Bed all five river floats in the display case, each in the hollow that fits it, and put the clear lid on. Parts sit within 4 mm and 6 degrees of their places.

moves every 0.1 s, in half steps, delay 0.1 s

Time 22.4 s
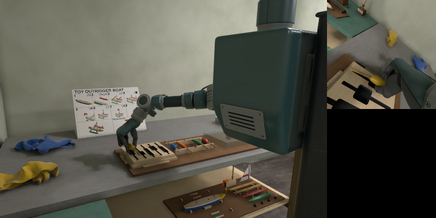C511 R464591484503600497412501453006t515523624i518544623m506544566r490542559l479540554e557531471

R500498498
hold
R500500496
hold
hold
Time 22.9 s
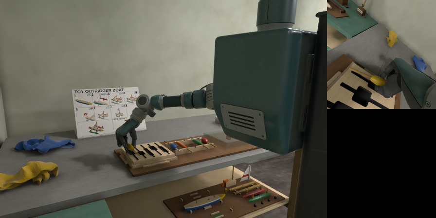C511 R463592484503600497412501453006t515523624i518544623m506544566r490542559l479540554e557530471

hold
R494498497500504500500
R488498499502510502500
R478500499508520503500
R474500499510526503500
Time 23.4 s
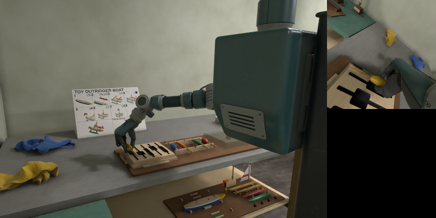C511 R461592484502600498409501458006t515523624i518544623m506544566r490542559l479540554e557530471

R480498498507520505500
R490500497504510502500
R496502498
hold
hold
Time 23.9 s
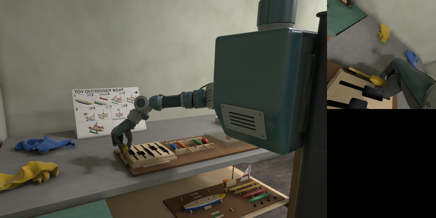C511 R458592485500600502405501469006t515523624i518544623m506544566r490542559l479540554e557530471

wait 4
Rt500504499i500498499
Rt500501500i500501500
Rt500499500
Rt500499500i499502501
Rt500498500i499503501
Rt500497500i499504501
Rt500492500i497519503m500499503r500500502l500500502
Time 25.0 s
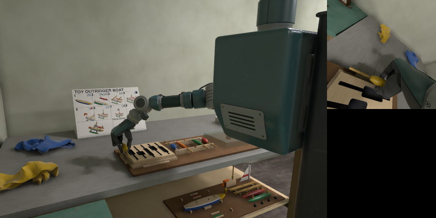C511 R457592484500600502405501469009t515521624i518545624m506544566r490542559l479540554e557530471

Rt501492500i497528501m500499505
Ri497527501m500500506
Ri499512499m500500502r500500502l500500502
Rt500503500i500500499m500500502
Rt500505500m500500502r499500502
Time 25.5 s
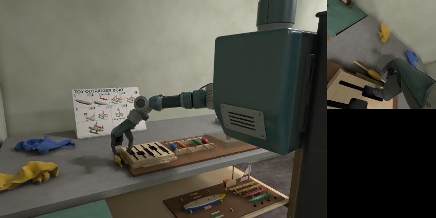C511 R458592485500600502405501469030t515513624i515572626m506544572r490542561l478540556e557530471

Rt500506500r499500502l500500502
Rt500506500i500498500m500500502
Rr500500502
Rt500505500l501499501
Rr500499501
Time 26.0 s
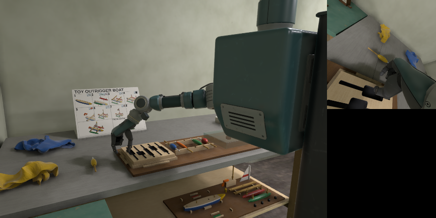C511 R458592485500600502405501469022t515519624i515568626m506543574r490542564l478540558e557530471

hold
Rt500503500r500499501
hold
Rt500502500
hold
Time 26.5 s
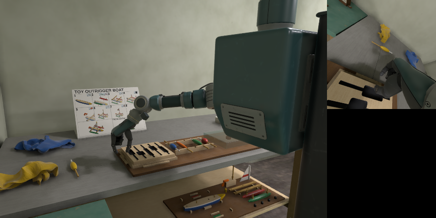C511 R458592485500600502405501469019t515522625i515568626m506543574r490540566l479539559e557530471

hold
Rt500501500
R500498496
R500494496t500500499
R500484498
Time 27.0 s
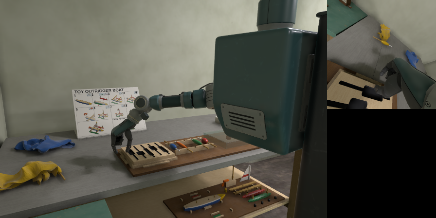C511 R458592484500600502405501469019t515522625i515568626m506543574r490540566l479539559e557530471

R502468498t500499500
R512466501t500500501
R525474507500498500500t500502501
R544484518500496500500t500504500
R564492524498494500500t500504500e553494525
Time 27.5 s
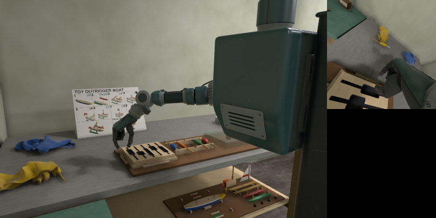C511 R460586485500600502405501469018t515522625i515568626m506543574r490540566l479539559e561527474

R583498530498494500500t500503500
R592500536498494498500t500502500
R596500538498492498500
R596500538498492498500
R596500538498492500500
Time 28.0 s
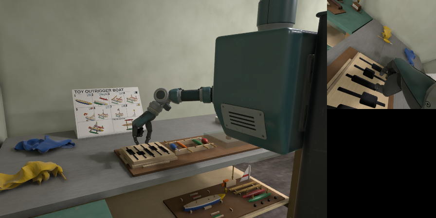C511 R482585494500600501407501463014t515526625i515568626m506543574r490540566l479539559e580527480

R596500538498492498500e570496507
R596498538498492498500e566494504
R594498536498492498500e562494502
R589502533498494498500e555496499
R577500530498494498500
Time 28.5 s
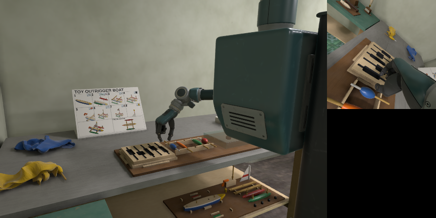C511 R508585505501600500410501457014t515526625i515568626m506543574r490540566l479539559e600527482

R560500522498494500500
R537498513
R519498506
hold
R502500498500500498500
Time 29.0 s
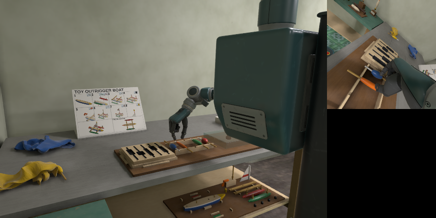C511 R522585511501600498411500453014t515526625i515568626m506543574r490540566l479539559e608526481

hold
hold
hold
R498496498
R498494498
R499492496
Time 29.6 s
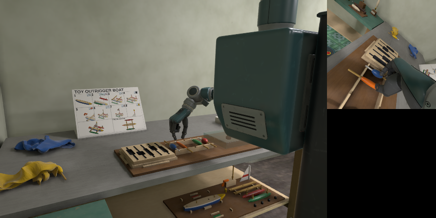C511 R522585511502600498412501453014t515526625i515568626m506543574r490540566l479539559e608526481

R497492494
R493494491
R490496487500502500500
R486498482
R486498482502502500500
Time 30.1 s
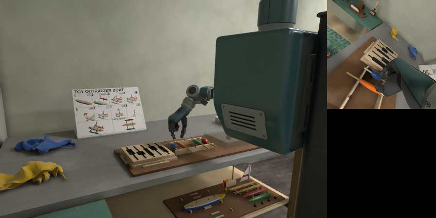C511 R521583509502600498411501454014t515526625i515568626m506543574r490540566l479539559e608526481

R488500484
R493500489
R497498494
R499498496
hold
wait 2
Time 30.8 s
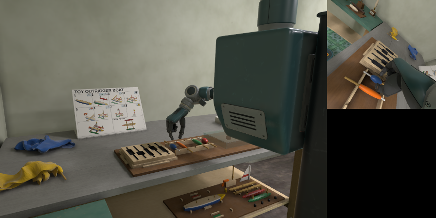C511 R519583507502600499411501455014t515526625i515568626m506543574r490540566l479539559e608526481

R498504498
R498512498
R498520498
R499524496
R499524496
R500522498
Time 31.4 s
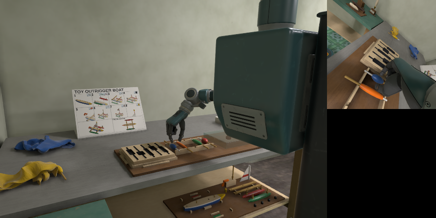C511 R518587507502600499411501455014t515526625i515568626m506543574r490540566l479539559e607528481

R500518498e492502501
R500512498
R500508498
Ri500498500
R502504498
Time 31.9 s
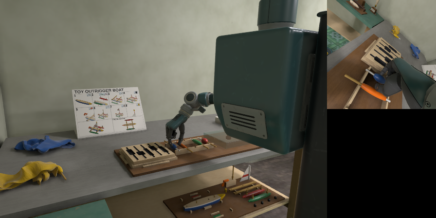C511 R518591506501600499411501455015t515526625i515570626m506543574r490540566l479539559e606529481

Ri500496499
Ri500495499
hold
Ri501494499
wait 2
R504498499i501493499
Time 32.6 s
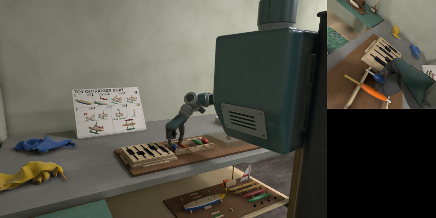C511 R518592506501600499411501455015t515526625i515569626m506543574r490540566l479539559e606529481

R506492497
R506492497
R506494497i500494499
Ri500495499
hold
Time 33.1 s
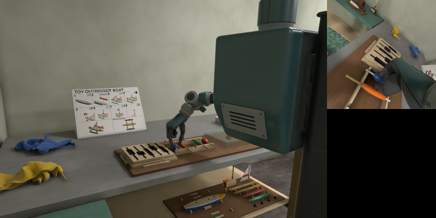C511 R519590506501600499411501455014t515526625i515566625m506543574r490540566l479539559e607529481

hold
hold
Rt500504500i500498500
R502504498t500506500i500499500
Ri500499500
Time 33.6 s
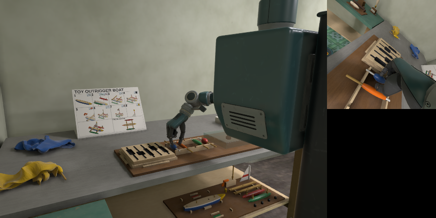C511 R519590506501600499411501455012t515528625i515566626m506543574r490540566l479539559e607528481

R500502496t500505500i500499500
R500496496t500505500
R500488498t500505500
R500470498500502500500t500505500
R497454496500504500500t500505500
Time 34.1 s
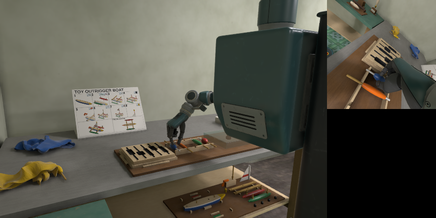C511 R519589506502600499411501455004t515536625i515567626m506543574r490540566l479539559e607528481

R493450493500514500500t500505500
R487458490500528498500t499505500
R479474487500550498500t500504499i501493499m500500499r500500499
R472488482500566498500t500502500i501496500m500501500r501500500e522482501
R470496480500572498500t500501500i501494500m500501500r501500500e516480502
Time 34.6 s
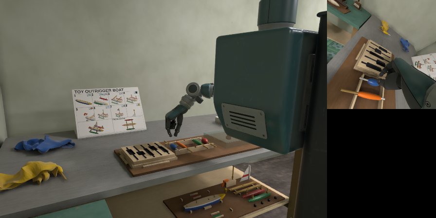C511 R516579505503600498402502482000t515543624i515563625m506543574r490540566l479539559e612524481

R468496480500572500500i500495500m500500501r500500501e500494502
R468498478500574500500i500494500e490506501
R468500478500576500500i500494500
R466498480500578500500i501495500
R462498479500584500500i501494500
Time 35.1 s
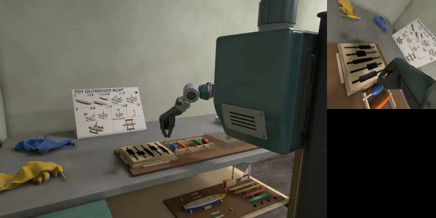C511 R508579500502600497412503547000t515543625i516556626m506544575r490540566l479539559e611522482

R461498477500590498500t500505498i501494498m500500499r500500499
R461498475500594498500m500500497r500500497l500500498
R461500475502596496500i501495498e386522490
R461500475502596496500m500500497r500500497l500500497e375520481
R461500475500596496500m500500497r500500497e373518470
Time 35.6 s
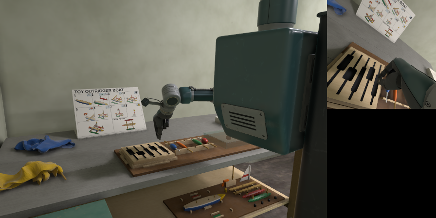C511 R497579494501600497475503597000t515543624i517554626m506544572r490540564l479539557e589529481

R461504473500596496500m500500497r500501498l500501498e372514460
R461508471501596494500i501496498r500501498e372488458
R461518471501594494500e374466456
R463526475501592494500i500496499m500500499e381458449
R466530478502582496500t500504498e395470441
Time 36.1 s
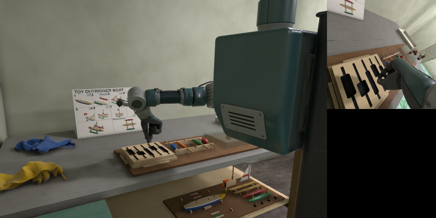C511 R487582488501600497559501581000t515543624i517554625m506544569r490541561l478540555e556529471

R472528480502570496500e409480434
R482524484502550498500
R491518491502532498500t501504499
R499512496500516500500
R500504498
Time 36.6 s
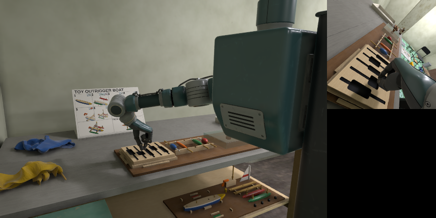C511 R481588485503600498590498543000t515543624i516554626m506544568r490541561l478540555e536525457

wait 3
Ri501497499
R502500498
R504500499t501504499
hold
R502498498t500503498
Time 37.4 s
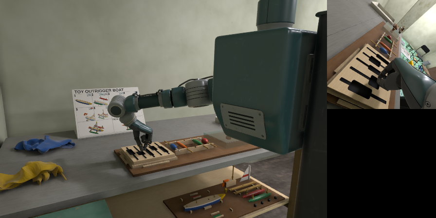C511 R481589485502600498590499543000t515543624i517554626m506544568r490541561l478540555e536525457

hold
hold
R500494498
R502488498t500499500i500500499m500500501r500500501l501499501
R502476498500498500500t500491500i499507500m500500504r500500502l501499503
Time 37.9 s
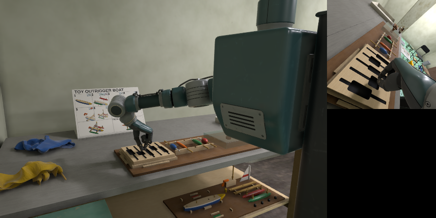C511 R481588485502600498590499543000t515542624i517554626m506544568r490541561l478540555e536525457

R504468500500496500500t500485500i498513500m500500506r500499505l501498503
R508472503500486500500m500500502
R513482506500470500500m500500502r500500502l500500502
R521490511500450500500m500500501r500500501e548484548
R529496514500432500500e565468560
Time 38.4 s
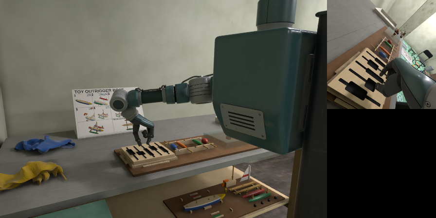C511 R483582486503600498585499553012t515528624i515566626m506544573r490540565l479538559e540523462

R534500516500418500500t500500501e579464564
R538500519500410500500e591468562
R538498521500406500500e602466557
R538496521498406500500e609480548
R538498519498406500500e614486538
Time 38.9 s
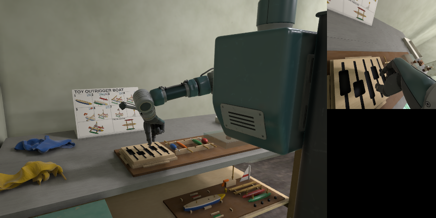C511 R492582491504600500526499597013t515527624i515567626m507544574r490540566l479539559e563514478

R538498519498406500500e621478531
R538498519498406500500e616478520
R538498519498406500500e611476512
R536498519498408500500e596474504
R534500518498414500500e583478498
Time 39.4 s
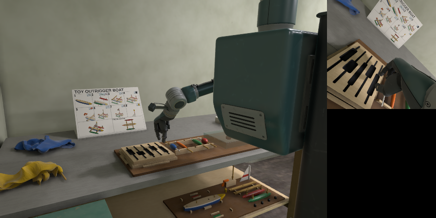C511 R502582497504600501442502582013t515527625i515567626m507544574r490540566l479539559e593508486

R528498518498426502500e555476497
R524500515498438502500
R521498513498446502500
R521500513498448500500
R521498513498448500500
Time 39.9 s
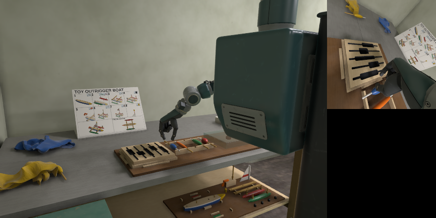C511 R510582501503600501404502530013t515527625i515567626m507544574r490540566l479539559e607502485

R521498511498448500500e517538496
R521498509498446500500e515558494
R523500509498442502500e503560494
R525500509498438502500e490540497
R519500508498448502500
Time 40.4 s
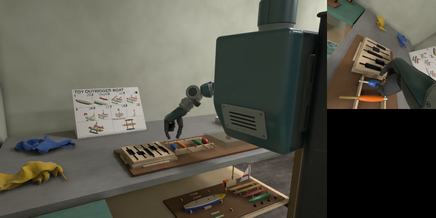C511 R516582505502600500402502481013t515527625i515567626m507544574r490540566l479539559e611512484

R511500505500464500500
R506500501500480500500
hold
hold
hold
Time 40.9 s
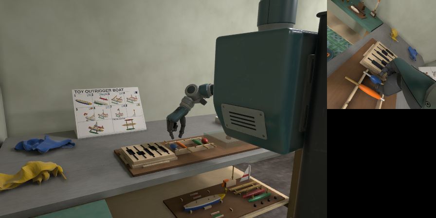C511 R519582506501600499411500454013t515527625i515567626m507544574r490540566l479539559e608515484

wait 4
R499498496
hold
hold
R500504498
R500512498
R499520496500500498500
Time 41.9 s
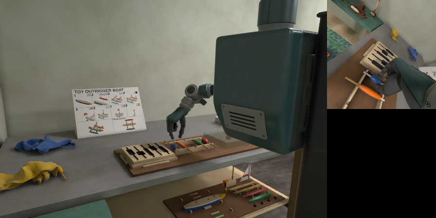C511 R519583506501600499411501454013t515527625i515567626m507544574r490540566l479539559e607515484

R499524496
R500524498
R500522498
R498516498
R499512496
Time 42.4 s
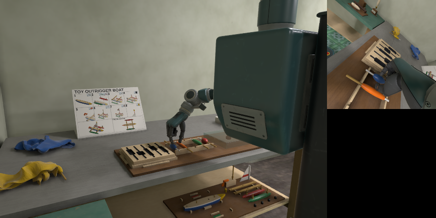C511 R519589506502600499411501454013t515527625i515567626m507544574r490540566l479539559e606518484

R500506496
hold
hold
hold
Ri500499500
